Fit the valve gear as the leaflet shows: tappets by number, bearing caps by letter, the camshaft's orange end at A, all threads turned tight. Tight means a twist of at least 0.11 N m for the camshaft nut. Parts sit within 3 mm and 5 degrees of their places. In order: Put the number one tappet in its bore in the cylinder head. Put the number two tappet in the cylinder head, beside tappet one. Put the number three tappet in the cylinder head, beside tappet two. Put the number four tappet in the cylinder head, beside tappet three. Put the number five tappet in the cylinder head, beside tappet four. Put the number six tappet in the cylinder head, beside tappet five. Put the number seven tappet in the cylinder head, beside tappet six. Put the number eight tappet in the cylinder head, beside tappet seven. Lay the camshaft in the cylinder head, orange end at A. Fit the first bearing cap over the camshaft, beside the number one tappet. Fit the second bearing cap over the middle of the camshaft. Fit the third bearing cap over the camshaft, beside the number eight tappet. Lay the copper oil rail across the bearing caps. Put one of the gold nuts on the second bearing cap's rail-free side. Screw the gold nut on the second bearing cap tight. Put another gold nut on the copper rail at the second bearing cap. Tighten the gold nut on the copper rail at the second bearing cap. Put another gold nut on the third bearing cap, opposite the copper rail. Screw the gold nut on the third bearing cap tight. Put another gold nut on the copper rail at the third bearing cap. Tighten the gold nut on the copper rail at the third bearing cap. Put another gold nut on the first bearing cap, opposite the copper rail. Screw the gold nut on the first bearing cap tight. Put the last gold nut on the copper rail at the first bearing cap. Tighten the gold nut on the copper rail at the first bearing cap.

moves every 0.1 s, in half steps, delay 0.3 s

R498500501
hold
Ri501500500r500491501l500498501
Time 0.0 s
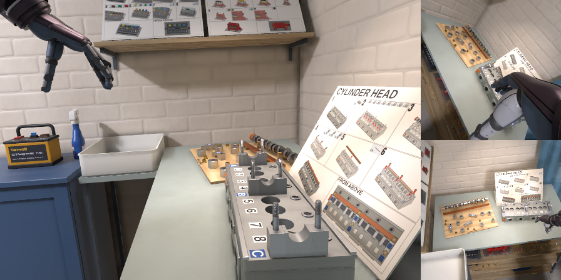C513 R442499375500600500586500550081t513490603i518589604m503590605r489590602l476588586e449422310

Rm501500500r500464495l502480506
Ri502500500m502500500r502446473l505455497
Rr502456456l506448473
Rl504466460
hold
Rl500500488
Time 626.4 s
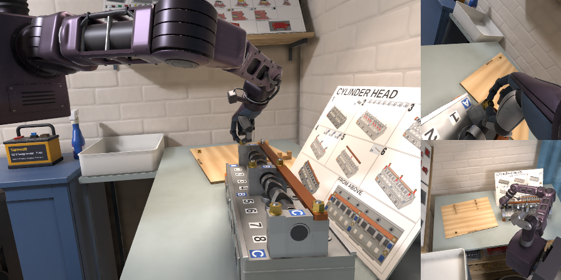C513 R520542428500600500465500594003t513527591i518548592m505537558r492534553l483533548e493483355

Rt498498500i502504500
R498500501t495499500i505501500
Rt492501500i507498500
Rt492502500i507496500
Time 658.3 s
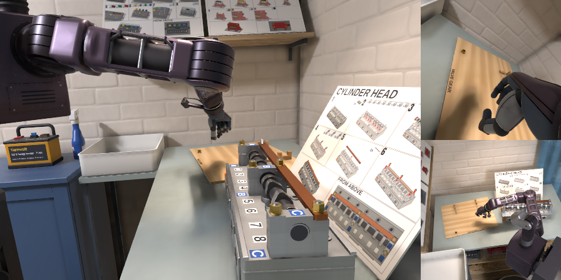C513 R502549476500600499532501595013t514521590i514558591m505537562r491534556l482533550e501494388

R461522604502476499500
R462522599502476499500
R465520590502478499500
R471520578502482499500
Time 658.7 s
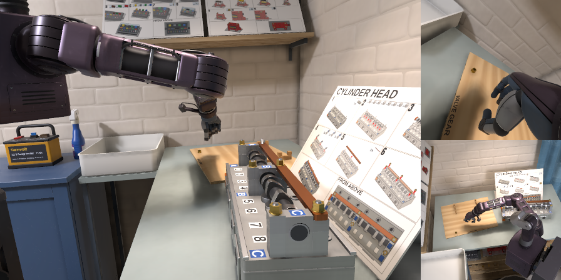C513 R494554499499600499515501599014t514521590i514558591m505537562r491534556l482533550e498498410

R477522563502484499500
R481526549502488499500
R487526534503492500500
R491526520
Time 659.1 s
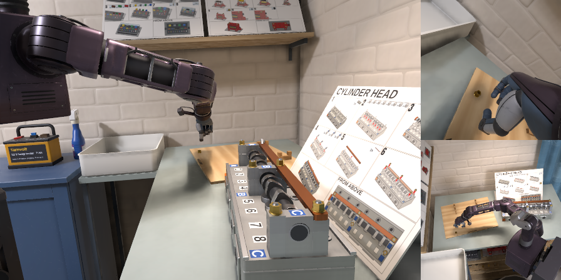C513 R487559518500600499499501600014t514521590i514558591m505537562r491534556l482533550e490502429

R495518509
hold
hold
hold
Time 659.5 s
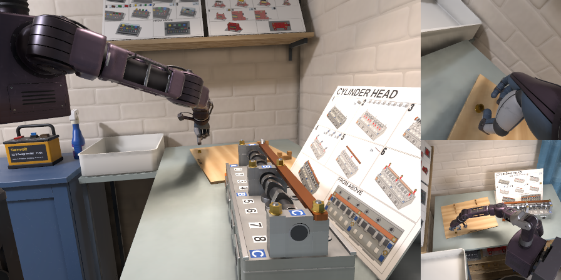C513 R485564526499600500492500600014t514521590i514558591m505537562r491534556l482533550e483505438

hold
hold
hold
R497498497
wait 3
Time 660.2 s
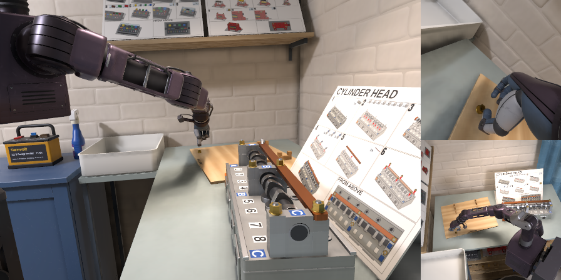C513 R485565526500600500493500600014t514521590i514558591m505537562r491534556l482533550e482506439

R498508501499500498500
R498518501
R497522500
R499520498
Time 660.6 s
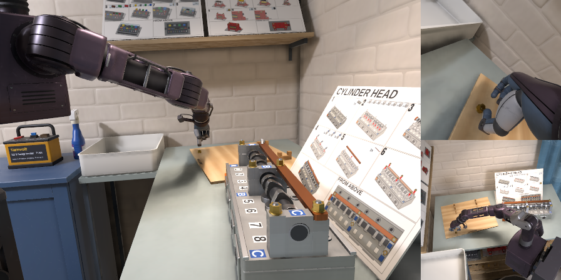C513 R485565526500600500493500600014t514521590i514558591m505537562r491534556l482533550e482506438

R497518500
R497518500
R497514500
R499510498
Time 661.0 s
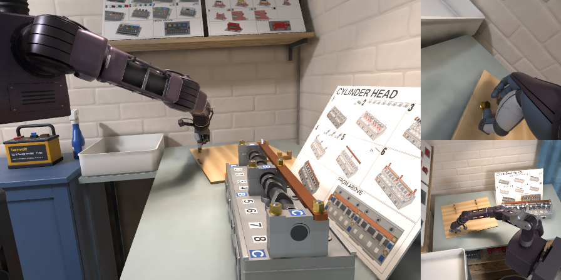C513 R485570526500600500493500600014t514521590i514558591m505537562r491534556l482533550e480508439

hold
R497502500
hold
hold
